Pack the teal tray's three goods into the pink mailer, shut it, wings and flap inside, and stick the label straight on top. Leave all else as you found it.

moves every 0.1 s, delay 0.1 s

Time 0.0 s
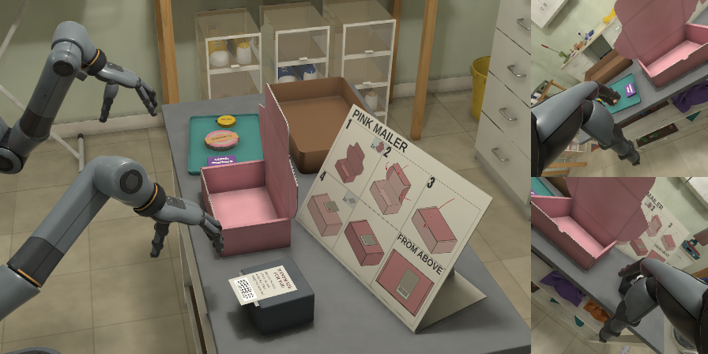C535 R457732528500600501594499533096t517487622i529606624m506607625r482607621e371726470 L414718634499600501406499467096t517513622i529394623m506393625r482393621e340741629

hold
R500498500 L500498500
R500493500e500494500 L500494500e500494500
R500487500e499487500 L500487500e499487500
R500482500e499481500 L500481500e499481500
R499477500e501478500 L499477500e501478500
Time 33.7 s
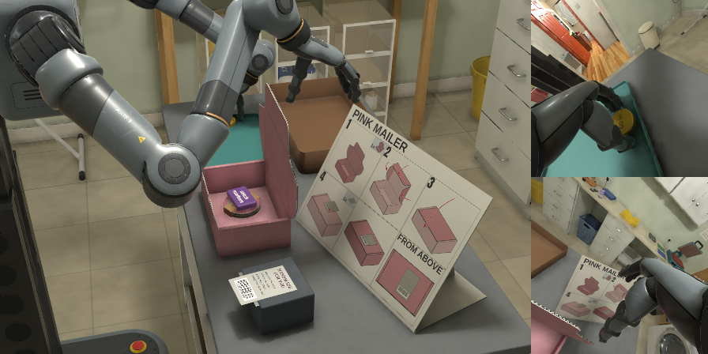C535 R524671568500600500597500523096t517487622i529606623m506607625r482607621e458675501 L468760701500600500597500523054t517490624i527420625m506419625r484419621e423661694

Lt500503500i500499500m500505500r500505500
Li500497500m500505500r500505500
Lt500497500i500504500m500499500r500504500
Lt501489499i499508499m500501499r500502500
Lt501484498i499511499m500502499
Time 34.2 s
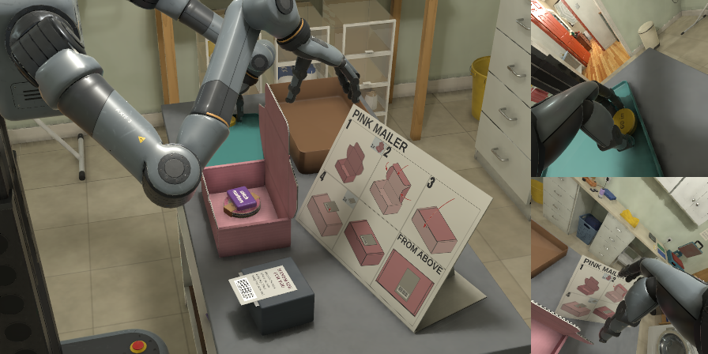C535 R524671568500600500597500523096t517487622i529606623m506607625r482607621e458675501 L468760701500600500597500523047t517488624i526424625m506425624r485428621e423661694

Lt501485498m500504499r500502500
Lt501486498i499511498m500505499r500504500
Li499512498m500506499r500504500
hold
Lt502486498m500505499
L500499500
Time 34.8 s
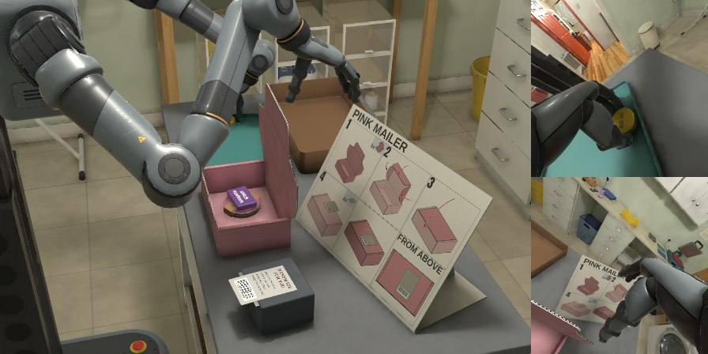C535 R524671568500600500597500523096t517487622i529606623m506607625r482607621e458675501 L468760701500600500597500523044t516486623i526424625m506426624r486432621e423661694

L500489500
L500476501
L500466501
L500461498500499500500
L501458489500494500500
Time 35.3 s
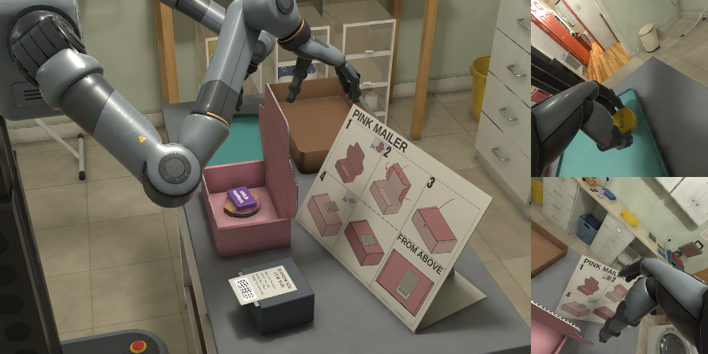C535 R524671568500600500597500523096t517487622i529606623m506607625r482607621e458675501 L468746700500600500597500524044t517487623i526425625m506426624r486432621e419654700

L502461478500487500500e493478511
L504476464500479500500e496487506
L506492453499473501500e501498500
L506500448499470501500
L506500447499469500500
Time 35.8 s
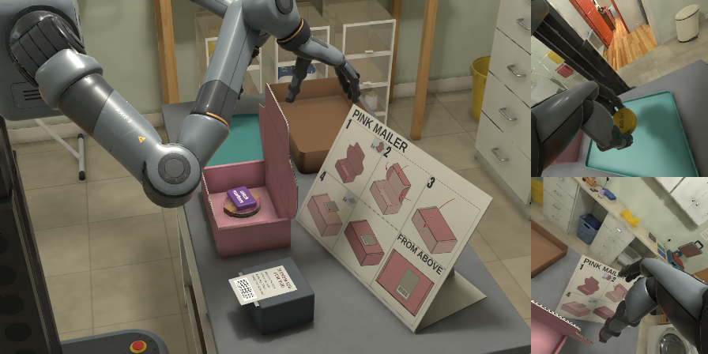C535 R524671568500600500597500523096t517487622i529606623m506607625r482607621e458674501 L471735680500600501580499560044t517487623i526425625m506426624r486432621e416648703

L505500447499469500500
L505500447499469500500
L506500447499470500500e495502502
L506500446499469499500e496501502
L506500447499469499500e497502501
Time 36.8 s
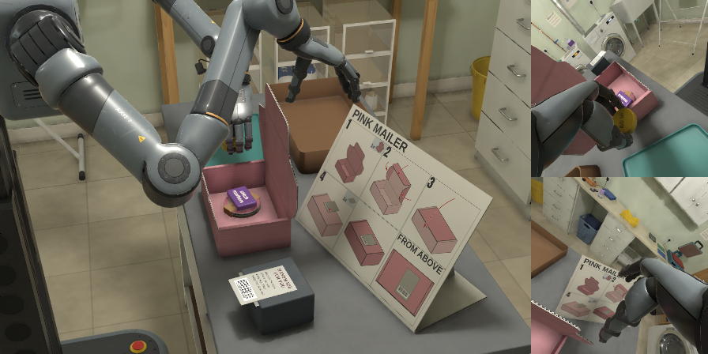C535 R524671568500600500597500523096t517487622i529606623m506607625r482607621e458674501 L478735623499600502478498598044t517487623i526425625m506426624r486432621e416652702

L505499447498471499500
L505499445499470499500
L505500445499470499500
L506500446499469498500
L507499447500469498500
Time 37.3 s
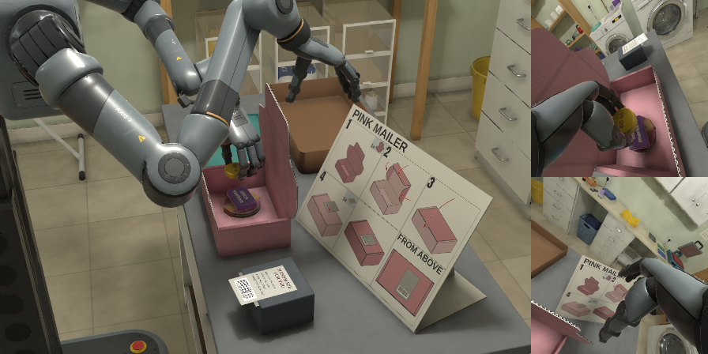C535 R524671568500600500597500523096t517487622i529606623m506607625r482607621e458674501 L481735595499600500429499571044t517487623i526425625m506426624r486432621e417677687

L506497450500471499500
L504489464500480499500
L502483480500489499500
L501488493
L500496499500499499500
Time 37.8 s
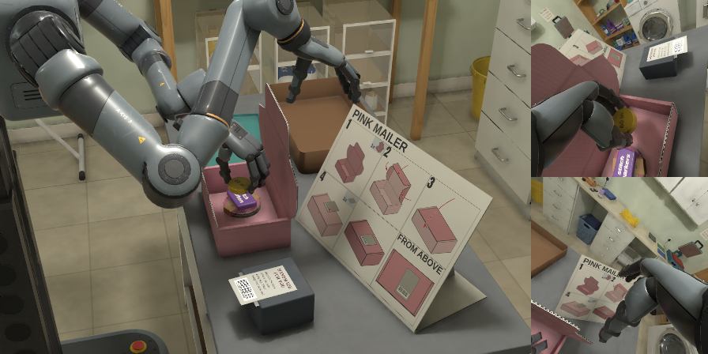C535 R524671568500600500597500523096t517487622i529606623m506607625r482607621e458674501 L484730579499600500411500545044t517487623i526425625m506426624r486432621e419688670

hold
L499500499
L499501499
L499512500e500500501
L499525501
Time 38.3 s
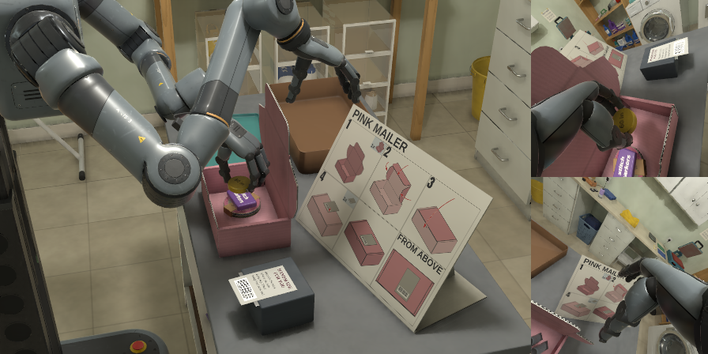C535 R524671568500600500597500523096t517487622i529606623m506607625r482607621e458675501 L483732579500600500411500545044t517487623i526425625m506426624r486432621e419688670

L499532501
L499534500
L499535500
L499533499500501500500
L499529499
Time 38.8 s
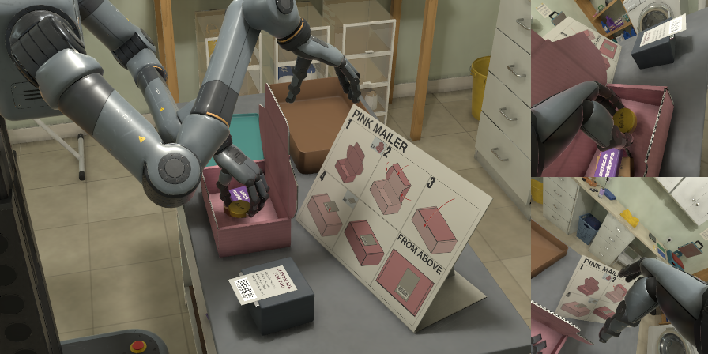C535 R524671568500600500597500523096t517487622i529606623m506607625r482607621e458675501 L483750579500600500411500545044t517487623i526425625m506426624r486432621e415692667

L500523500
L500517501
L500513500
L500508500
hold
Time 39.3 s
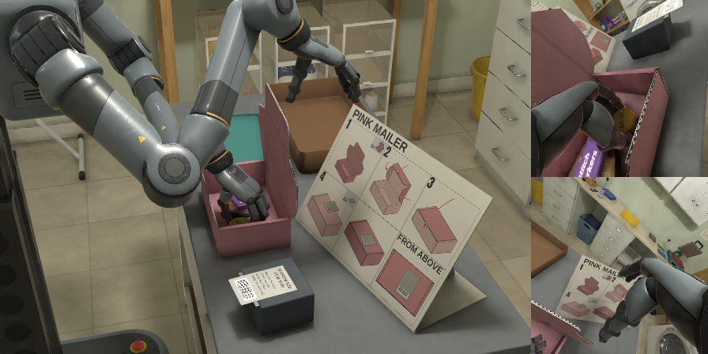C535 R524671568500600500597500523096t517487622i529606623m506607625r482607621e458675501 L483759579500600500411500546044t517487623i526425625m506426624r486432621e413694664

hold
L500501501
L500503501t501489499i499508499m500503499
Lt500496500i500503500m500501500
Lt500501500i500499500m500499500r500499500
Lt500501500i500499500m500499500r500498500
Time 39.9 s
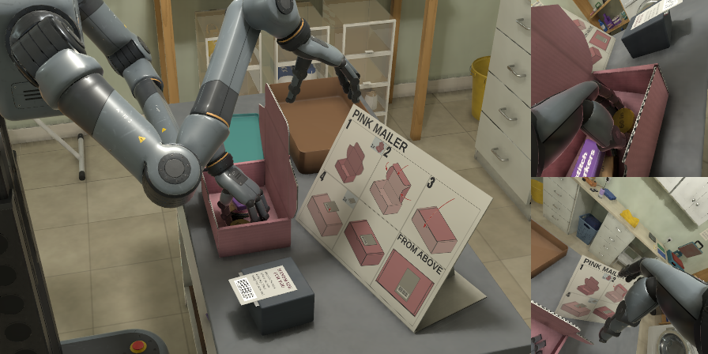C535 R524671568500600500597500523096t517487622i529606623m506607625r482607621e458675501 L483760579500600500411500546047t516488623i526423625m506425624r485431621e413695664

Lt500502500i500498500m500498500r500497500
Lt500502500i500498500m500497500r500497500
Lt500505500i501494500m500493500r499493500
Li501492500m500491500r499488500
Lt500502500r499488500
Lm500496500r499491500
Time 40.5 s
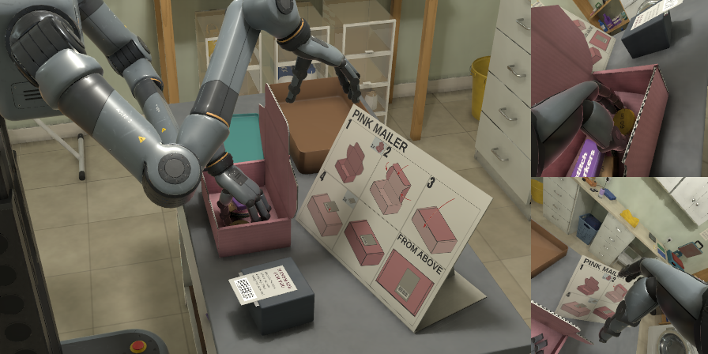C535 R524671568500600500597500523096t517487622i529606623m506607625r482607621e458675501 L483760579500600500411500546060t516493623i527416625m506417624r484420621e413695664

L500497500
L500485500e505495505
L500471500e507492509
L499462500e508491510
L499457500500499500500e509491509
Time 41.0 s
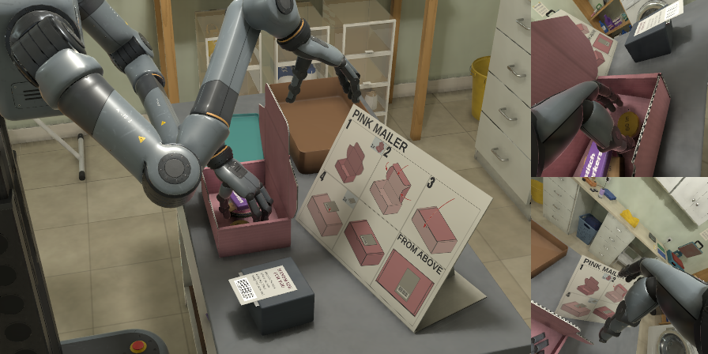C535 R524671568500600500597500523096t517487622i529606623m506607625r482607621e458675501 L483752579500600500411500546062t516493623i527414625m506414624r484414621e415692667

L500454501500498500500
L501451500500498500500
L500448500500496501500
L500445500500495501500
L500443500501495500500e518489496
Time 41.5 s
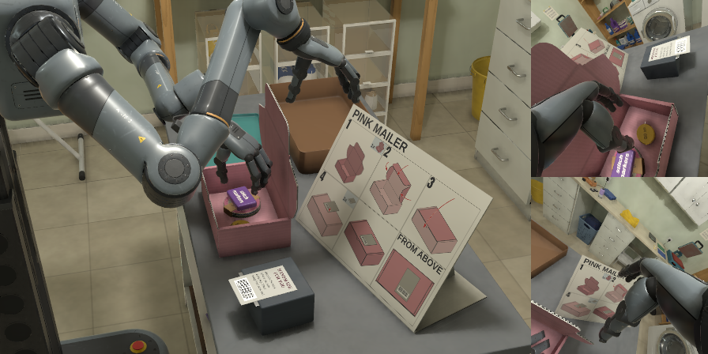C535 R524671568500600500597500523096t517487622i529606623m506607625r482607621e458675501 L483725579500600499409500541062t516493623i527414625m506414624r484414621e420688669

L500443500501495500500e520487494
L501443503500494501500e519487492
L503444507500494501500e518487492
L504447515500493500500e516487496
L506450524501491500500
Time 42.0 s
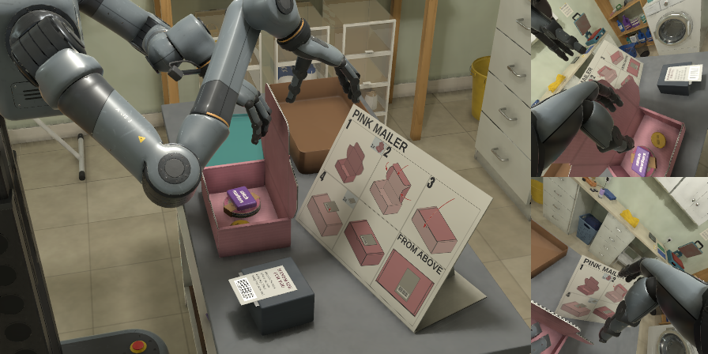C535 R524671568500600500597500523096t517487622i529606623m506607625r482607621e458675501 L484694582500600499405500531062t516493623i527414625m506414624r484414621e430681667

L509459534501490500500
L512466543500489500500
L513474549500489500500
L513482552500490501500
L514489554501490501500
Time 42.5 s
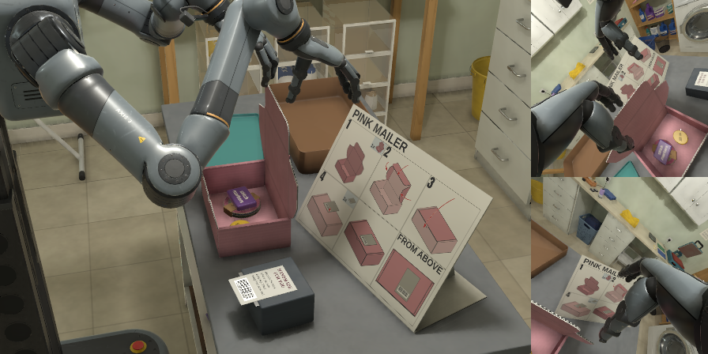C535 R524671568500600500597500523096t517487622i529606623m506607625r482607621e458675501 L489675603500600499401500512062t516493623i527414625m506414624r484414621e429677675

L514494554501490500500
L515496554501490500500
L514498554500490500500
L514498556500490500500
L514499555501490500500e483494520
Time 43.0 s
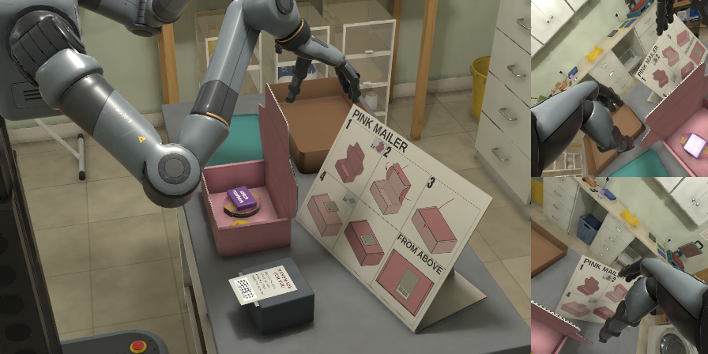C535 R524671568500600500597500523096t517487622i529606623m506607625r482607621e458675501 L496672633500600499400500493062t516493623i527414625m506414624r484414621e419676686

L514499552501491500500
L513499550500492500500
L510499540500493499500
L507499528501495499500
L503500514501497500500
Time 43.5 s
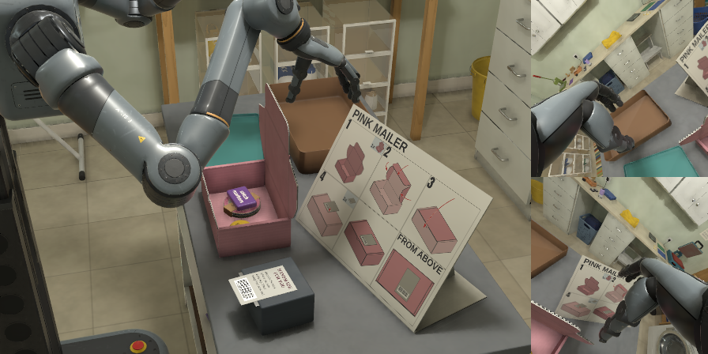C535 R524671569500600500597500523096t517487622i529606623m506607625r482607621e458675501 L502671659500600499402500479062t516493623i527414625m506414624r484414621e413673692

hold
hold
hold
B499500499
B492500492
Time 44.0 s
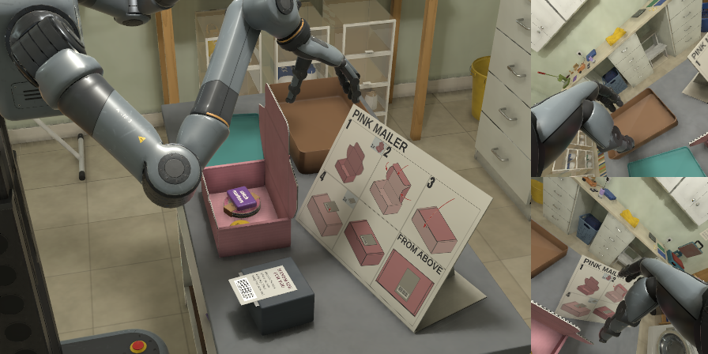C535 R524671568500600500597500523096t517487622i529606623m506607625r482607621e458675501 L503671661500600500403500477062t516493623i527414625m506414624r484414621e413673693

B478500479
L497498498 B464501465
R492496495 L493495495 B452502453
B446503447
B443503447
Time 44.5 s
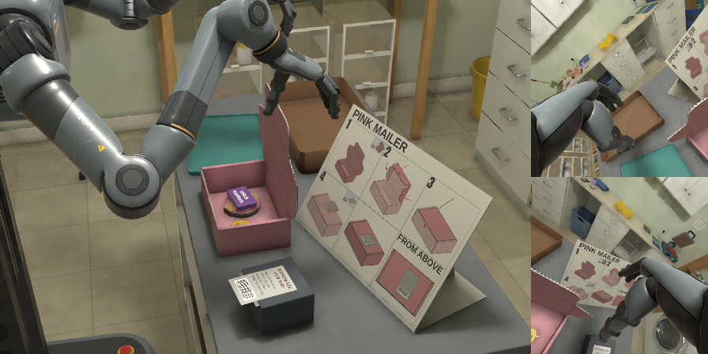C535 R505671548499600500599501511096t517487622i529606623m506607625r482607621e426675487 L495672642499600500401499488062t516493623i527414625m506414624r484414621e408673683

L500500501 B447502452
B455502460
L505503504 B467501470
B482500484
R505502501 L503502501
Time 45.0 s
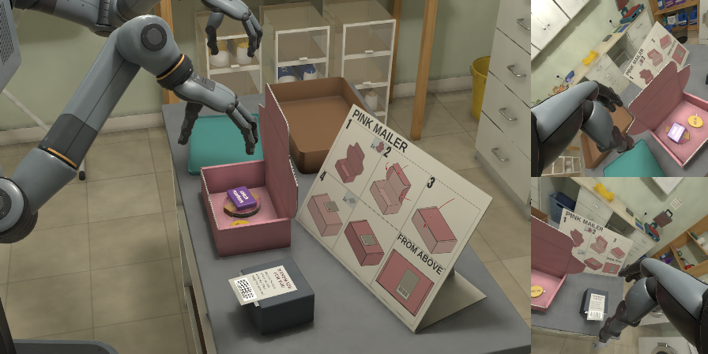C535 R473670524500600500600500495096t517487622i529606623m506607625r482607621e391675477 L478671619500600500400500504062t516493623i527414625m506414624r484414621e401673674

hold
hold
hold
hold
hold
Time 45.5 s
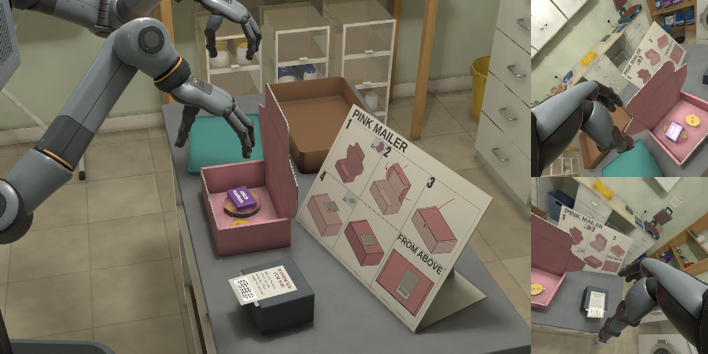C535 R474671525500600500600500495096t517487622i529606623m506607625r482607621e392674478 L478672620500600500400500504062t516493623i527414625m506414624r484414621e400673674

hold
hold
hold
hold
R509502509501498500500t500505501i499495501m500494500r500495500 L508505509497495500500t501493500i500505500m500506500r500505500
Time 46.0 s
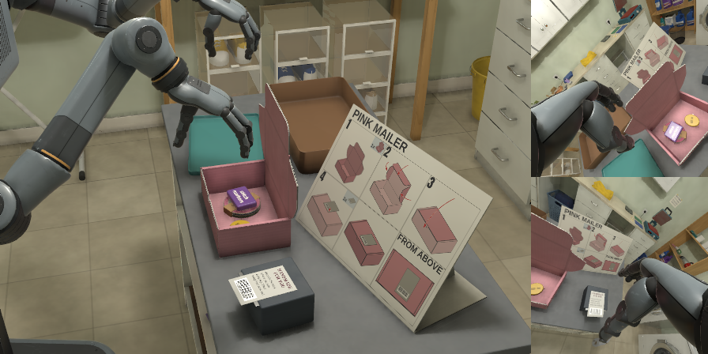C535 R474671524500600500600500495096t517487622i529606623m506607625r482607621e392675478 L478671619500600500400500504062t516493623i527414625m506414624r484414621e400673674

R521506518503495500500t500511502i499489501m500489500r501489500 L519513519494490499500t501487500i499510500m500511500r501511500
R534510528504493500500t500511501i499489501m500488500r501488500 L530522529491487499500t500487500i499511500m500512500r501511500
R542512534505492500500t500512500i499488500m500488500r501489500 L534529534490485499500t500499500i500503500m500499500r501506500
R544513537506492500500t500511500i499488500m500488500r501488500 L528538528492487499500t500493499i500504499m500502500r500505500
R543513536506492500500t500512500i499489500m500488500r501488500 L517544517494491499500t500501500i500503500m500503500
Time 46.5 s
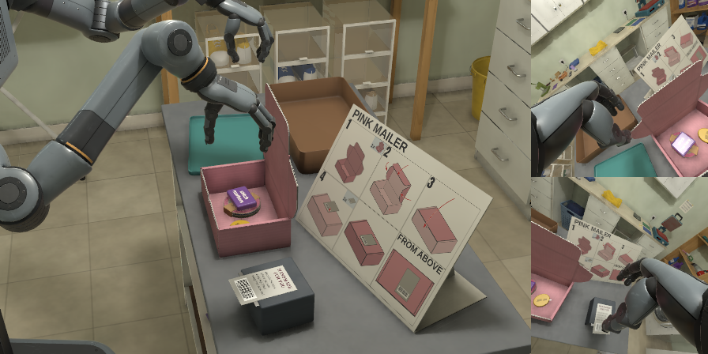C535 R489675538498600507600501506072t517502624i528590625m506591625r483592621e403672488 L491682631502599487401500483042t517482623i526424625m506423625r485425621e396678674

R542515535506491499500t500514500i499489500m500488500r501488500 L506539507t500497500i500505500
R540520533506492499500t500512500i499488500m500488500r501488500 L501529502t500497500i500502500m500501500
R532530527505493499500t500510500i499490500m500489500r501490500 L500516500t501484497i499508498m500503499
R524537520503495499500t500502500m500495500r500495500 Lt500501500i500501500m500501500
R513536510t500502500m500497500r500497500 Lt500494499i500505499m500504499
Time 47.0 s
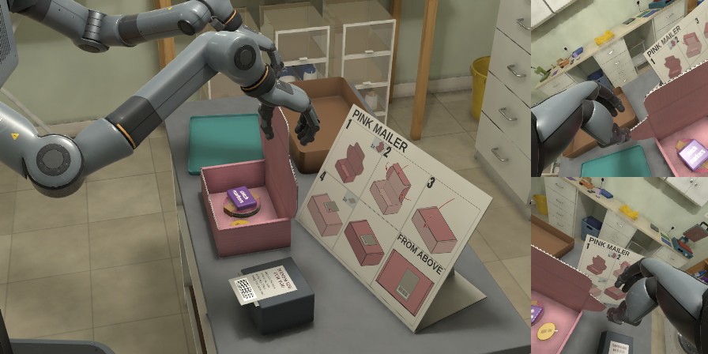C535 R509687555495599516598501521037t517520624i526572625m506573625r485573621e412669503 L494697635504598483402500478025t517471622i525432624m506428624r485428621e391682673

R503529503t500499500 Lt499506502i500497501m500500501
R499517500t500504499i500497499m500498499 Lt500504501
Rt500502500i500499500m500499500
Rt500503500i500499500m500499500
Rt500506499i500497499m500498500
